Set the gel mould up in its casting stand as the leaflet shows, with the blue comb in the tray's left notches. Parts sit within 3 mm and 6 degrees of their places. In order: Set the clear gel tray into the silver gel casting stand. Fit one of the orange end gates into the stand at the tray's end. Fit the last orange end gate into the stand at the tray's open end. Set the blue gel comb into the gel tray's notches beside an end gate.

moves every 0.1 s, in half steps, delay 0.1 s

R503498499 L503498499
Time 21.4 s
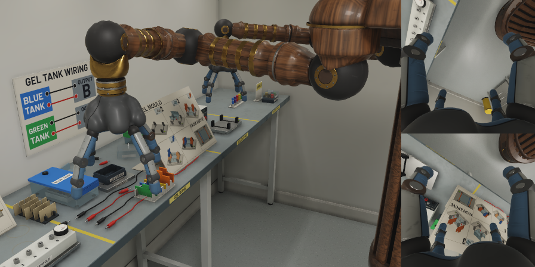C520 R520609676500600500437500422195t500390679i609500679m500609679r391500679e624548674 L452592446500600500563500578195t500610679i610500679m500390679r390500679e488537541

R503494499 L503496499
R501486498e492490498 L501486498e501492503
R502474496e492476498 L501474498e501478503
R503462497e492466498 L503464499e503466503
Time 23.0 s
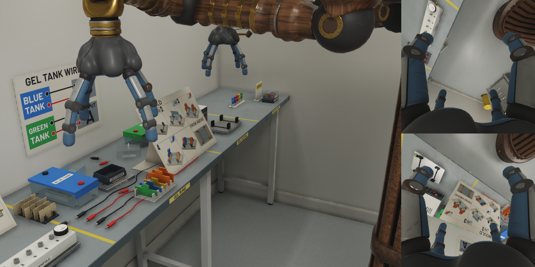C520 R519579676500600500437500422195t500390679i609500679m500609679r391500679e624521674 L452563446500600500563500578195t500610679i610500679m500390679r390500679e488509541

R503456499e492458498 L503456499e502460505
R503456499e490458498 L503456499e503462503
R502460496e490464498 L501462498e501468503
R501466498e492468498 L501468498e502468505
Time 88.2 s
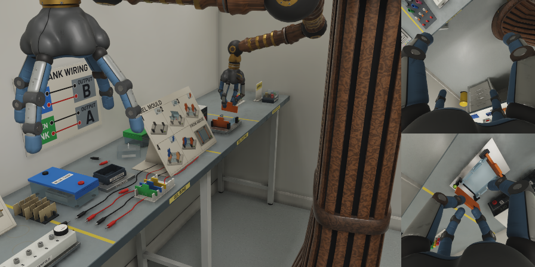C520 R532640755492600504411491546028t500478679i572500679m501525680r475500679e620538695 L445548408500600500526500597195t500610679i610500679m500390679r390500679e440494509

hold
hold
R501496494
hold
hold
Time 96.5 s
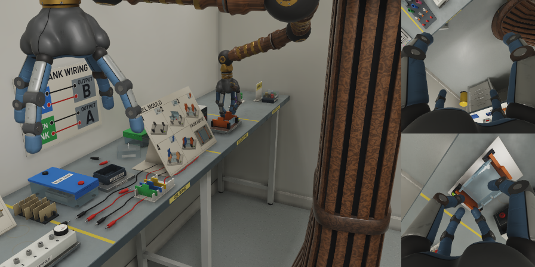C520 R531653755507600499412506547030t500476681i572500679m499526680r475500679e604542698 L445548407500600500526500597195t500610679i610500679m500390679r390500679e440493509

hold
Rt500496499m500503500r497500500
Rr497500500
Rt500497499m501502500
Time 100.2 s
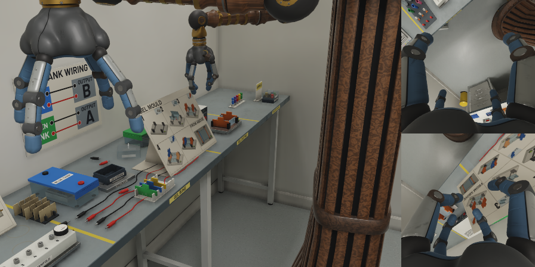C520 R494599670504600500412503547040t500470679i572500679m500530679r441500679e592523706 L445548408500600500526500597195t500610679i610500679m500390679r390500679e440493509

R459498397e411522496
R460498400e407522492
R460498400499500502500e404520489
R459498397e400520482
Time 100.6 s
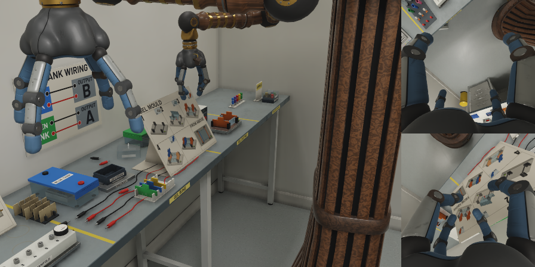C520 R485599648503600500412503547040t500470679i572500679m500530679r441500679e572527706 L445549407500600500526500597195t500610679i610500679m500390679r390500679e440493509

R458498399e398520477
R459498402e397518470
R460498400499498502500e398520464
R460498400e397518457
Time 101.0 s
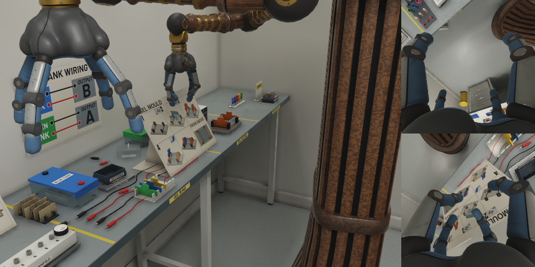C520 R475599626503600500412502547040t500470679i572500679m500530679r441500679e550531701 L445549407500600500526500597195t500610679i610500679m500390679r390500679e440493509

R460500400499500502500e400514454
R460498400e403512448
R460498400e404512440
R462500401e410512436
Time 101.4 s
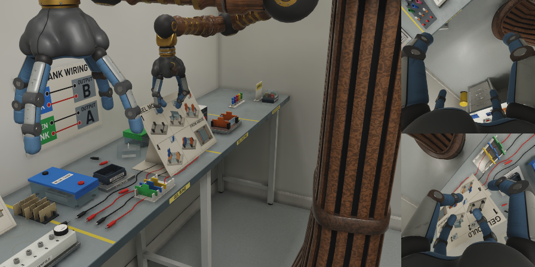C520 R465599604502600500412502547040t500470679i572500679m500530679r441500679e527534690 L445549407500600500526500597195t500610679i610500679m500390679r390500679e440493509

R462502401498500504500e415510432
R461508403e421512428
R461522407e431518426
R465540413e441522427
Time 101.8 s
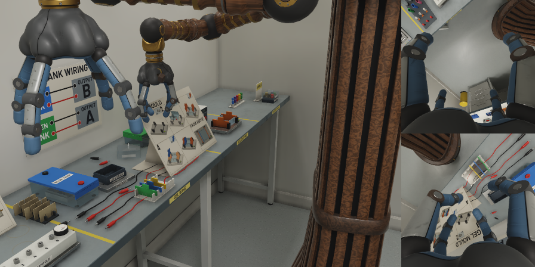C520 R456601582502600500412501547040t500470679i572500679m500530679r441500679e507536675 L445549407500600500526500597195t500610679i610500679m500390679r390500679e440493509

R472562427
R478580443500498504500
R486594463e492544461
R495600482e504544473
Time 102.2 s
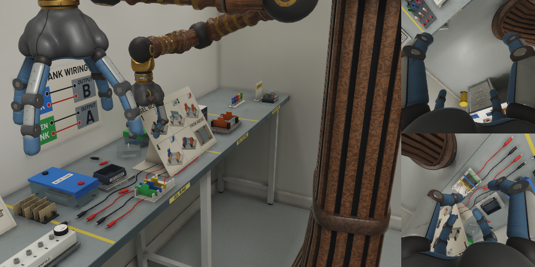C520 R449616566501600501411501546040t500470679i573500679m500530679r441500679e497543659 L445549407500600500526500597195t500610679i610500679m500390679r390500679e440493509

R500592496e512544484
R501578503e514538489
R502564505e512528492
R503550503
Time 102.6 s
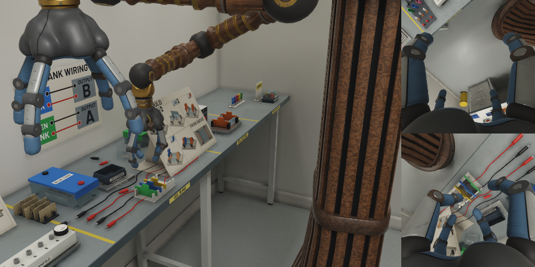C520 R449636564501600501411500546040t500470679i572500679m500530679r441500679e498551655 L445549407500600500526500597195t500610679i610500679m500390679r390500679e440493509

R504536502
R504526502
R503516503
R503508503
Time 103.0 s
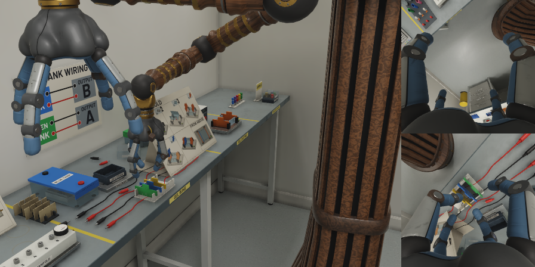C520 R449644564500600500411500546040t500470679i572500679m500530679r441500679e500556653 L445549407500600500526500597195t500610679i610500679m500390679r390500679e440493509

hold
R502498501
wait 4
R503500503
R504500506
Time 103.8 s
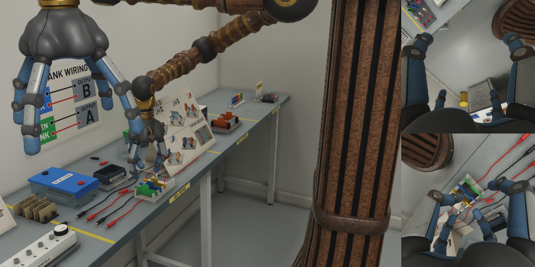C520 R449644564500600500411500546040t500470679i572500679m500530679r441500679e500556653 L445549407500600500526500597195t500610679i610500679m500390679r390500679e440493509

hold
hold
hold
R502506501
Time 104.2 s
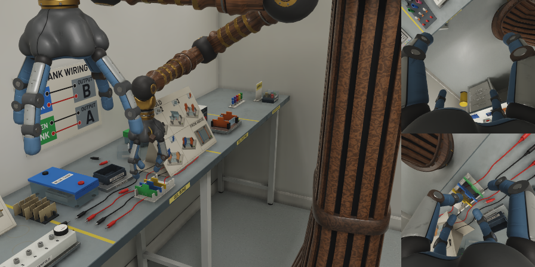C520 R449644565500600500411500546040t500470679i572500679m500530679r441500679e501556654 L445549407500600500526500597195t500610679i610500679m500390679r390500679e440493509

R502514501
R504532502
R504548500e504518486
R504544502e501514487
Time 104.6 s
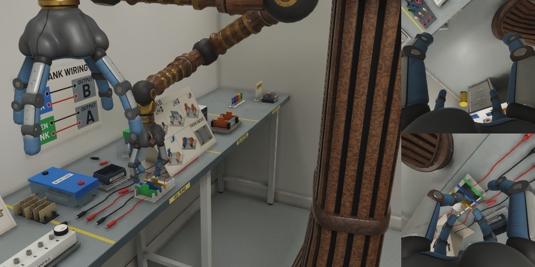C520 R449650565500600500411500546040t500470679i572500679m500530679r441500679e501558653 L445549407500600500526500597195t500610679i610500679m500390679r390500679e440493509

R502528501e502510492
R502518501e501508494
R504514502
R504510502
